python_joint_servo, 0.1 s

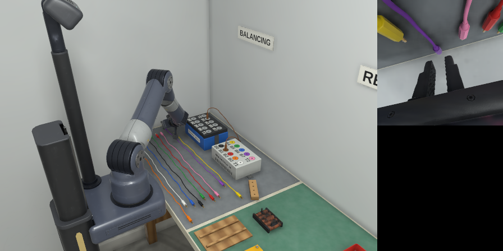R joints -40 69 71 93 38 53, 462 524 40, 0 82 -57, -100 1 1, 18. Torso joints 550. Base. Camera -210 -995 966, 41 77 -49, 87 -49 -4
arm.servo_j([-0.704, 1.198, 1.232, 1.618, 0.672, 0.928])
arm.gripper.move(0.018)
torso.move(0.550)
base.move(0.000, 0.000, 0.000)

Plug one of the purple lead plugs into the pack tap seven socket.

arm.servo_j([-0.726, 1.250, 1.169, 1.624, 0.656, 0.940])
